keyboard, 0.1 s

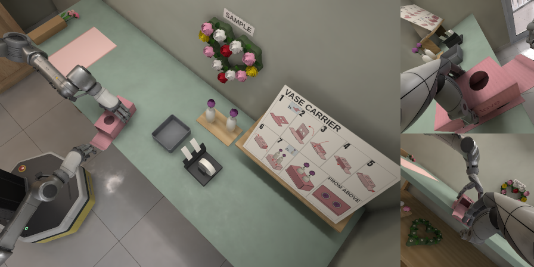R -493 1107 393, 27 83 50, 40 -56 72, 16, tips 16 34 134, 25 67 135, 6 67 135, -11 66 132. L -387 1085 571, 4 100 -3, -88 5 48, 88, tips 10 2 134, 25 -102 135, 7 -103 135, -11 -103 131. Base. Camera 1930, 0 91 40, 100 0 0

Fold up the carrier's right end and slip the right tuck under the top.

R> d1 f11 w4 i4 l2 x7 thumb 0 1 0 middle 0 -1 0 L> x15
